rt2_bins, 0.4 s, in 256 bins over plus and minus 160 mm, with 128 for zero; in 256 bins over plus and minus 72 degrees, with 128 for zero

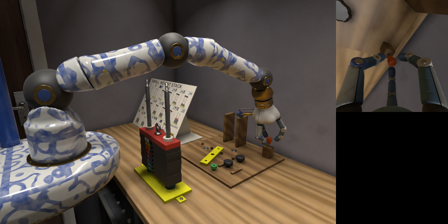R 758 -176 92, 34 0 -94, 94 1 34, 36, tips 0 -26 147, 22 13 146, -22 13 147. Base. Camera 21 -615 431, 52 81 -28, 84 -54 -3

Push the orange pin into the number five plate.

0 128 128 128 128 128 128 219 128 135 128 123 125 128 135 124 128 128 128 128
